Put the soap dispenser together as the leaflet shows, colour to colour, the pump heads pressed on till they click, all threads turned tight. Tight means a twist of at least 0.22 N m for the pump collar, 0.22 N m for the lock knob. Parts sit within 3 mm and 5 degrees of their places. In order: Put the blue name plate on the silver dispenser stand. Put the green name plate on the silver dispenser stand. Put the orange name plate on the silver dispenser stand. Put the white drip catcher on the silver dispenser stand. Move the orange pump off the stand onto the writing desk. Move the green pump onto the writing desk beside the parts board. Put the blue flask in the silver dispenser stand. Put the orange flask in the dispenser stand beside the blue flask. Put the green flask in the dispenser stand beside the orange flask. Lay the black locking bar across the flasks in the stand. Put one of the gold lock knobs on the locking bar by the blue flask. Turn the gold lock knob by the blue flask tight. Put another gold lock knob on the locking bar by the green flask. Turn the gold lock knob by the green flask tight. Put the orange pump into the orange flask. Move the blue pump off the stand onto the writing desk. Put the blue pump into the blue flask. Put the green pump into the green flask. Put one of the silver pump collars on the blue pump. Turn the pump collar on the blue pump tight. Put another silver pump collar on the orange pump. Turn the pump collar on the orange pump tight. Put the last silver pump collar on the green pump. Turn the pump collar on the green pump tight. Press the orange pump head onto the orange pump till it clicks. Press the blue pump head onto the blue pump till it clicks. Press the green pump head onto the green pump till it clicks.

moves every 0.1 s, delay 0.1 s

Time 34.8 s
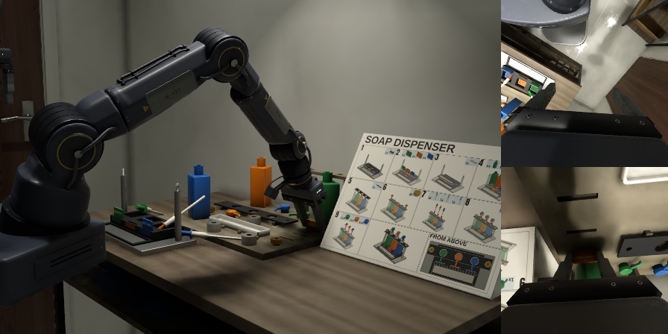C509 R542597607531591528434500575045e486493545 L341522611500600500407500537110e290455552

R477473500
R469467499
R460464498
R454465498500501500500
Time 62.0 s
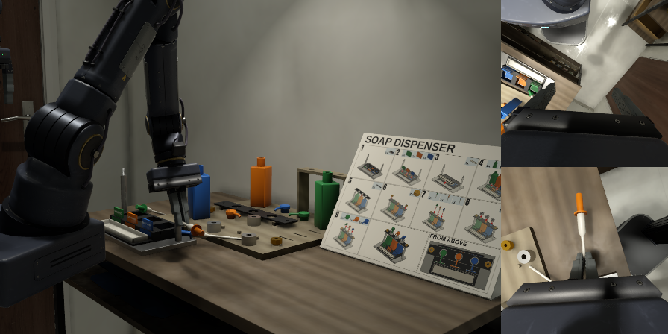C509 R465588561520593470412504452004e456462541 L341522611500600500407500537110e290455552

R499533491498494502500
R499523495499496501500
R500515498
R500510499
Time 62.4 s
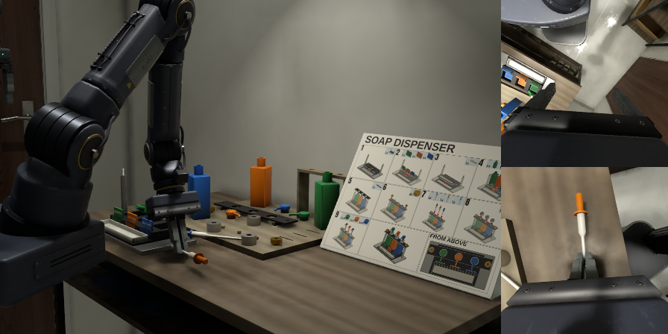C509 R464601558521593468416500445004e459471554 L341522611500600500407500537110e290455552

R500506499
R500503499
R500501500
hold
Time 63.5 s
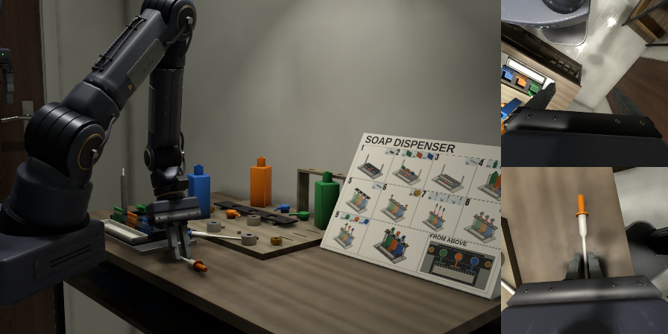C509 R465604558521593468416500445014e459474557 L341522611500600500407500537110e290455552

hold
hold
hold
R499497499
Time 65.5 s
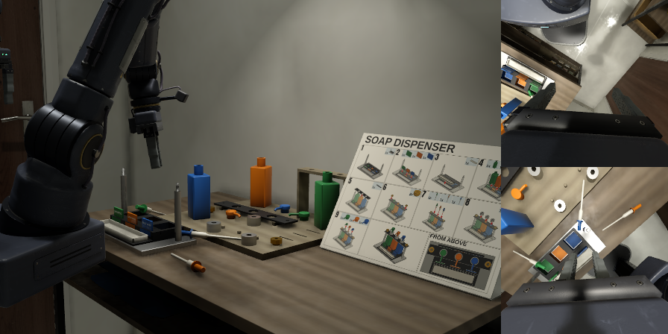C509 R445558592515599496512494401029e452457530 L341522611500600500407500537110e290455552

R475508544505458501500
R475516543505459500500
R476525540505461498500
R479533537506464497500
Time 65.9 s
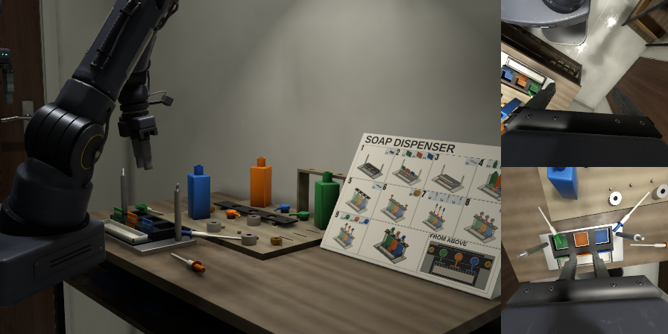C509 R435563610512599510565500424029e454462542 L341522611500600500407500537110e290455552

R481538534506468497500
R487535526504476497500
R491531519503482498500
R496521511502490499500
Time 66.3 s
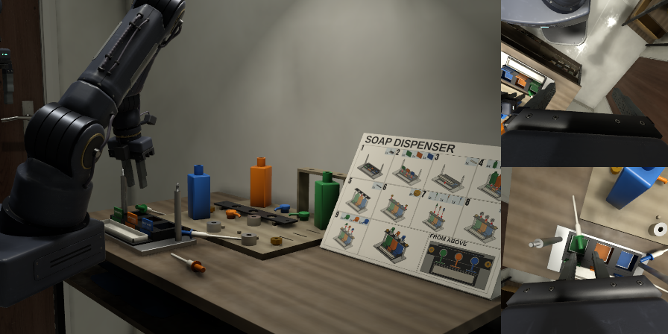C509 R428577623510597521590500456029e454470557 L341522611500600500407500537110e290455552

R499513504
hold
hold
hold
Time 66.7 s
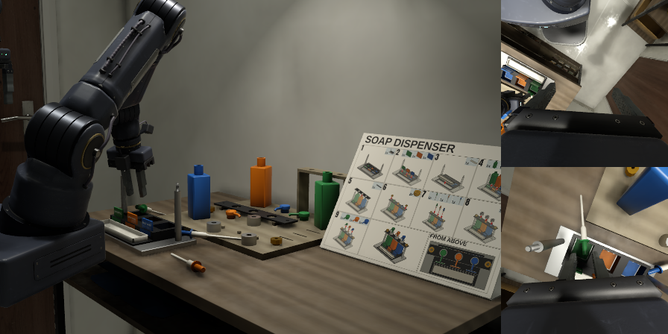C509 R427582626509597522592500462029e454474562 L341522611500600500407500537110e290455552

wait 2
R501503500
R501507501
R502513502
R502516503
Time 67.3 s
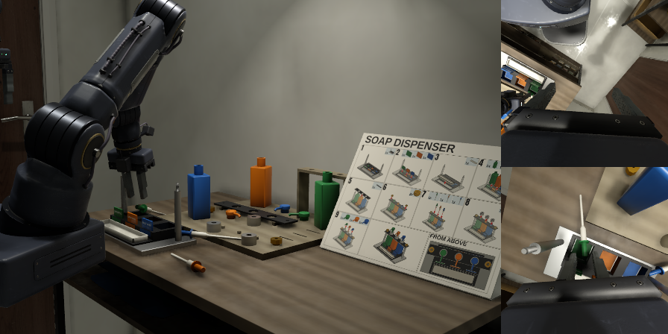C509 R427584626509597522592500462029e454475563 L341522611500600500407500537110e290455552

R502518503
R501517503
R501513502
R501509501
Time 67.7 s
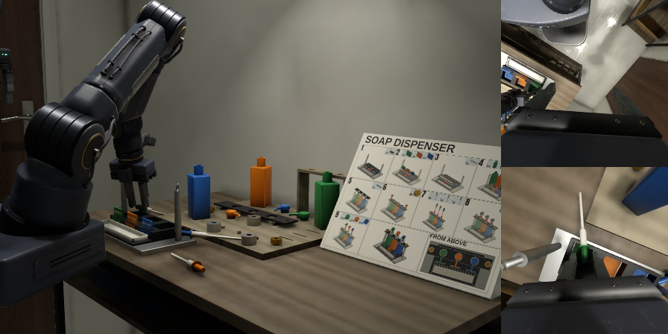C509 R428591628509597522592500462029e453479568 L341522611500600500407500537110e290455552

R501503500
hold
hold
R500499499500500499477
hold
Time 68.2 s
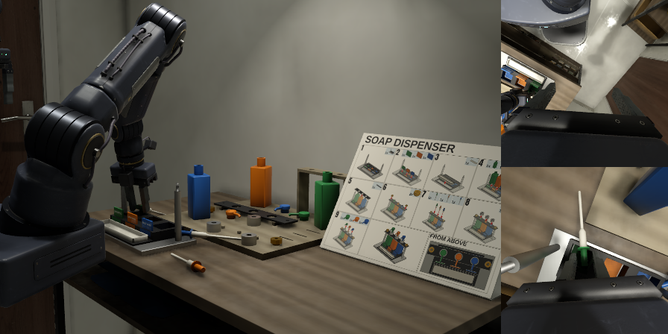C509 R428593628509597522592500461029e453480569 L341522611500600500407500537110e290455552

R500500499500500500500
R500500499
hold
hold
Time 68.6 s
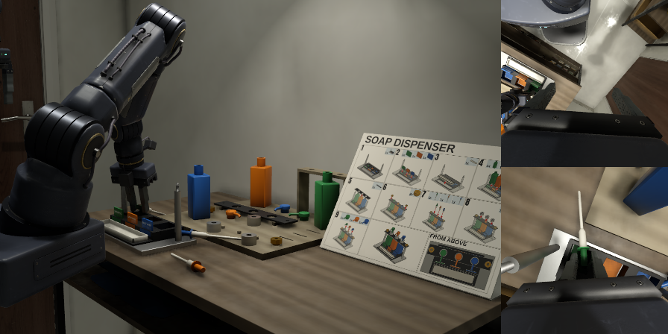C509 R428593628510597522592500461018e453480569 L341522611500600500407500537110e290455552

hold
hold
R500499499500500500496
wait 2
R500496500
R500491500
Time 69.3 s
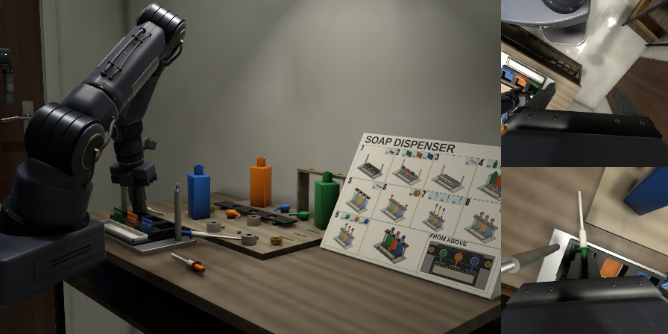C509 R428593628510597522592500461010e453480569 L341522611500600500407500537110e290455552

R502482503501502499500
R505474507501504499500
R509469516502507498500
R515470525503510496500
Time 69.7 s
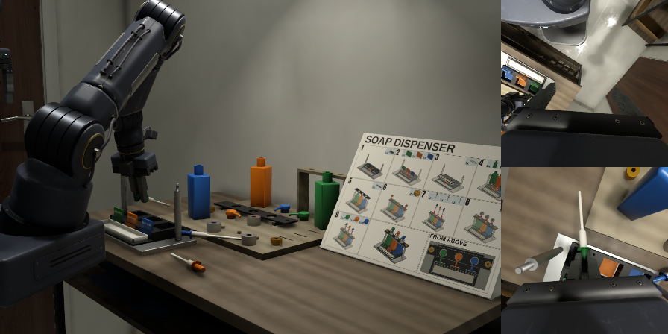C509 R430585630511597522591499458010e453477566 L341522611500600500407500537110e290455552

R521477538506514494500e492504509
R524488545507517493500
R526500548508518493500
R526510547509518493500
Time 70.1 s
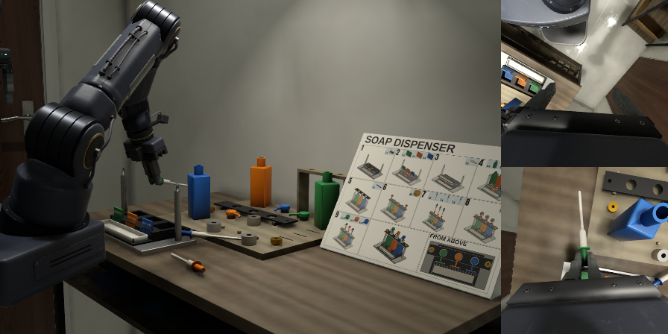C509 R438577647524594526580496440010e450479569 L341522611500600500407500537110e290455552

R523524541509515494500
R519534534508512495500
R515539525507509496500
R511539519505507497500
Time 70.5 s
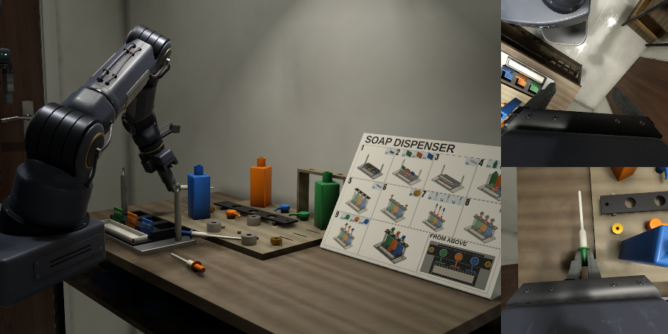C509 R447588663537588529565498424010e443490581 L341522611500600500407500537110e290455552

R506531512504504498500
R503524506
R502516502501501499500
R501511500
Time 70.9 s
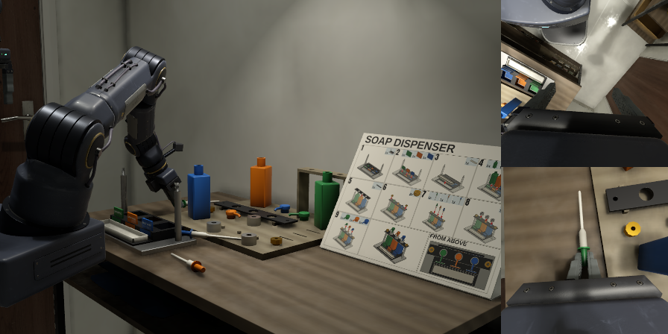C509 R450600668541586531561500421010e440502588 L341522611500600500407500537110e289455552

R500506499
R500504498
hold
hold
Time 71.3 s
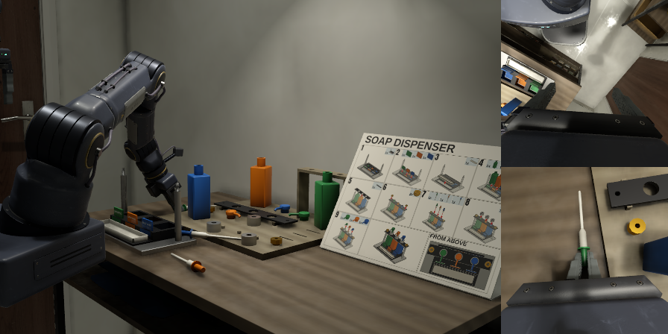C509 R450603668541586531561499421010e439504589 L341522611500600500407500537110e289455552

hold
hold
hold
R501499499
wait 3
R500499499501500500510
hold
hold
